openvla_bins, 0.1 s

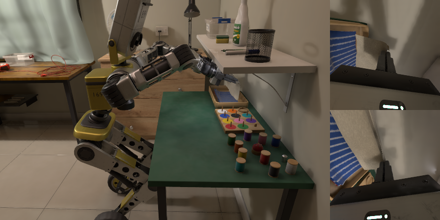R 372 -156 1142, 93 34 10, 35 -84 -41, 2. L 382 -237 1314, 93 34 10, 35 -84 -42, 2. Base. Camera 1212, -3 -91 -42

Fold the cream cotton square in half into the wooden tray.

136 130 127 128 128 128 0 135 129 128 128 128 128 0 128 128 128
